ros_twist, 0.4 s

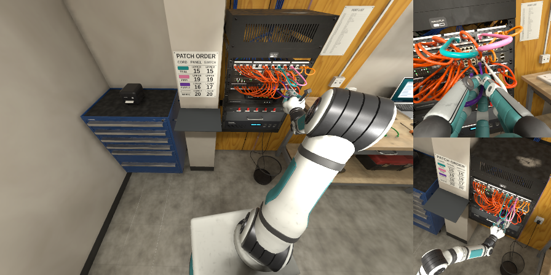R 659 -396 1227, 95 -29 11, -5 -47 -88, 2, tips 0 -9 149, 9 -3 152, 6 7 151, -4 8 151, -7 -2 151. Base. Camera 21 173 1622, 68 -10 -73, -15 -99 0

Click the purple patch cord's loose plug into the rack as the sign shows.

twist: {linear: {x: 0.004, y: -0.005, z: -0.002}, angular: {x: 0.00, y: -0.01, z: 0.06}}
gripper: {position: 0.066}
thumb: {thumb_x: 0.000, thumb_y: 0.000, thumb_z: 0.000}
index: {index_x: 0.000, index_y: 0.000, index_z: 0.000}
middle: {middle_x: 0.000, middle_y: 0.000, middle_z: 0.000}
ring: {ring_x: 0.000, ring_y: 0.000, ring_z: 0.000}
little: {little_x: 0.000, little_y: 0.000, little_z: 0.000}
cmd_vel: {linear: {x: 0.000, y: 0.000}, angular: {z: 0.000}}
